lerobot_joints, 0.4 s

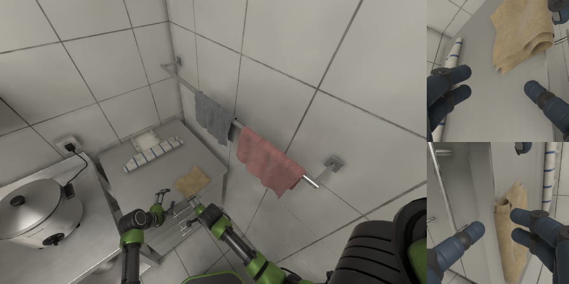R joints -36 -9 97 -2 -69 7, 478 45 311, 75 43 -50, 44 25 86, 26, tips 0 -22 145, 12 21 146, -12 21 147. L joints 6 -16 106 30 -76 -14, 504 153 349, 83 -34 -43, -53 -30 -79, 54, tips 0 36 145, 12 -35 147, -12 -35 147. Torso joints 753. Base. Head -8 48. Camera 110 -10 1170, 66 -9 -74, -14 -99 0
{"right_j1.pos": -35.9, "right_j2.pos": -8.9, "right_j3.pos": 97.3, "right_j4.pos": -2.2, "right_j5.pos": -68.6, "right_j6.pos": 6.7, "right_grip.pos": 21, "right_thumb_x.pos": 0.0, "right_thumb_y.pos": -22.2, "right_thumb_z.pos": 145.1, "right_index_x.pos": 11.5, "right_index_y.pos": 21.0, "right_index_z.pos": 146.5, "right_middle_x.pos": -11.5, "right_middle_y.pos": 21.2, "right_middle_z.pos": 146.6, "left_j1.pos": 6.2, "left_j2.pos": -16.0, "left_j3.pos": 106.4, "left_j4.pos": 30.0, "left_j5.pos": -76.2, "left_j6.pos": -13.8, "left_grip.pos": 43, "left_thumb_x.pos": 0.0, "left_thumb_y.pos": 36.3, "left_thumb_z.pos": 145.3, "left_index_x.pos": 11.5, "left_index_y.pos": -35.3, "left_index_z.pos": 146.9, "left_middle_x.pos": -11.5, "left_middle_y.pos": -35.3, "left_middle_z.pos": 146.8, "t1.pos": 753.3, "forward.pos": 0.0, "left.pos": 0.0, "turn_left.pos": 0.0, "pan.pos": -8.0, "tilt.pos": 48.0}

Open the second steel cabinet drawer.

{"right_j1.pos": -35.8, "right_j2.pos": -8.9, "right_j3.pos": 96.7, "right_j4.pos": -2.2, "right_j5.pos": -68.0, "right_j6.pos": 6.7, "right_grip.pos": 21, "right_thumb_x.pos": 0.0, "right_thumb_y.pos": -22.3, "right_thumb_z.pos": 145.1, "right_index_x.pos": 11.5, "right_index_y.pos": 21.0, "right_index_z.pos": 146.4, "right_middle_x.pos": -11.5, "right_middle_y.pos": 21.2, "right_middle_z.pos": 146.6, "left_j1.pos": 6.2, "left_j2.pos": -16.3, "left_j3.pos": 113.5, "left_j4.pos": 29.4, "left_j5.pos": -82.0, "left_j6.pos": -10.5, "left_grip.pos": 43, "left_thumb_x.pos": 0.0, "left_thumb_y.pos": 36.2, "left_thumb_z.pos": 145.3, "left_index_x.pos": 11.5, "left_index_y.pos": -35.4, "left_index_z.pos": 146.8, "left_middle_x.pos": -11.5, "left_middle_y.pos": -35.4, "left_middle_z.pos": 146.8, "t1.pos": 712.4, "forward.pos": 0.1, "left.pos": 0.0, "turn_left.pos": 0.0, "pan.pos": -8.1, "tilt.pos": 48.0}
